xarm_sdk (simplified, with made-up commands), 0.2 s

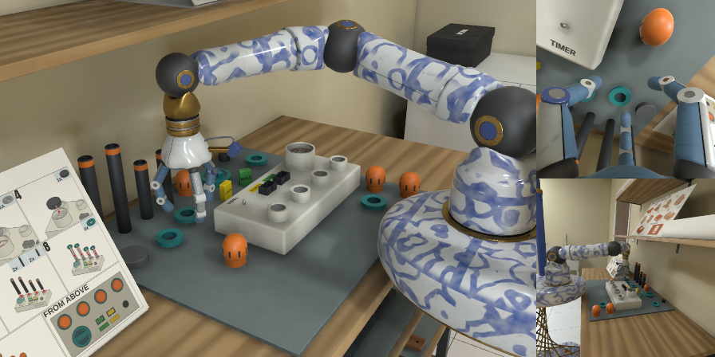R 554 195 921, -2 0 -100, 4 100 0, 73, tips 0 -46 147, 38 22 147, -38 22 147. Base. Camera -78 880 1433, 50 -74 -45, -84 -55 -2
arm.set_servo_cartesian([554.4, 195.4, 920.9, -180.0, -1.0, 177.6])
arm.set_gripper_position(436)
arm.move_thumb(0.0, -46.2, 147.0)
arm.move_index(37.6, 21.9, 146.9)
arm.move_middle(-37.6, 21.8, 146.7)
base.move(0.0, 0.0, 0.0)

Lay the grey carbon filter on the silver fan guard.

arm.set_servo_cartesian([583.2, 236.3, 909.6, -180.0, -0.5, 180.6])
arm.set_gripper_position(318)
arm.move_thumb(0.0, -43.2, 146.0)
arm.move_index(34.6, 19.9, 145.9)
arm.move_middle(-34.6, 19.8, 145.7)
base.move(0.1, 0.0, 0.0)
